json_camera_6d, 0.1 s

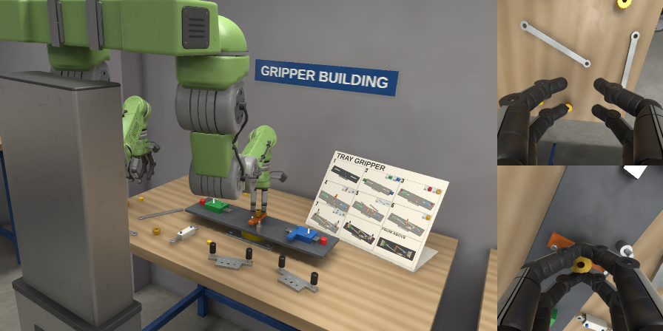R 33 153 1387, -4 95 31, -3 31 -95, 0, tips 19 -2 146, 18 4 146, -18 4 146, -18 -2 145. L -396 43 1468, -4 95 32, -47 26 -84, 30, tips 19 23 146, 18 -23 146, -18 -23 146, -18 23 147. Base. Camera 1534, 4 -95 -32
{"right": {"position": [0.033, 0.153, 1.387], "rotation": [0.999, 0.051, -0.011, -0.027, 0.311, -0.950], "gripper": 0.000, "thumb": [0.019, -0.002, 0.146], "index": [0.018, 0.004, 0.146], "middle": [-0.018, 0.004, 0.146], "ring": [-0.018, -0.002, 0.145]}, "left": {"position": [-0.396, 0.043, 1.468], "rotation": [0.883, 0.183, -0.432, -0.467, 0.263, -0.844], "gripper": 0.030, "thumb": [0.019, 0.023, 0.146], "index": [0.018, -0.023, 0.146], "middle": [-0.018, -0.023, 0.146], "ring": [-0.018, 0.023, 0.147]}, "base": [0.000, 0.000, 0.000]}

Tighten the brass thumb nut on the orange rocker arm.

{"right": {"position": [0.034, 0.152, 1.388], "rotation": [0.882, 0.187, -0.433, -0.469, 0.255, -0.845], "gripper": 0.000, "thumb": [0.018, 0.008, 0.141], "index": [0.018, -0.012, 0.138], "middle": [-0.018, -0.013, 0.137], "ring": [-0.018, 0.012, 0.138]}, "left": {"position": [-0.396, 0.044, 1.469], "rotation": [0.883, 0.183, -0.432, -0.467, 0.264, -0.844], "gripper": 0.029, "thumb": [0.019, 0.023, 0.146], "index": [0.018, -0.023, 0.146], "middle": [-0.018, -0.023, 0.146], "ring": [-0.018, 0.022, 0.146]}, "base": [0.000, 0.000, 0.000]}
